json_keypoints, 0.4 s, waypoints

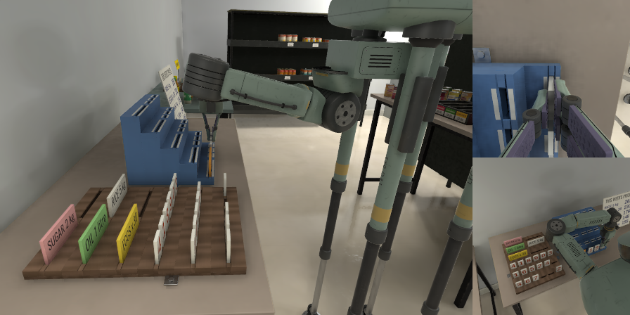R 562 -280 43, 0 0 -100, -100 0 0, 5. Base. Camera 540 790 400, -6 -92 -38, -100 6 3
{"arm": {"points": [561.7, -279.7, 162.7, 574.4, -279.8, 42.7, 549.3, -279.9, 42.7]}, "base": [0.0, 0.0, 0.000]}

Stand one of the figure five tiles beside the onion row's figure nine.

{"arm": {"points": [561.7, -279.9, 162.9, 583.8, -279.8, 43.0, 539.8, -279.8, 42.9]}, "base": [-0.3, -0.1, 0.000]}
